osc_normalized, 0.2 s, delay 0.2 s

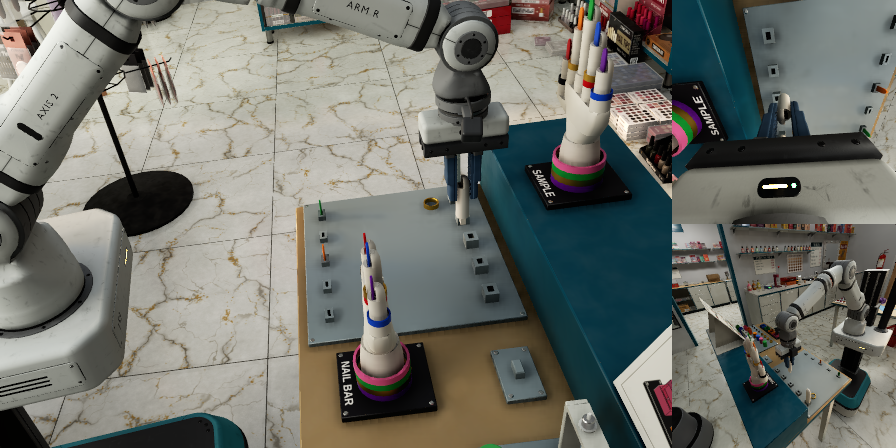R 696 -70 122, 0 0 -100, -99 15 0, 18. Camera 430 -781 649, 9 79 -60, 97 -20 -12

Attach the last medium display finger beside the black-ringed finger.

[-0.172, -0.155, 0.168, 0.000, 0.000, 0.000, 0.77]
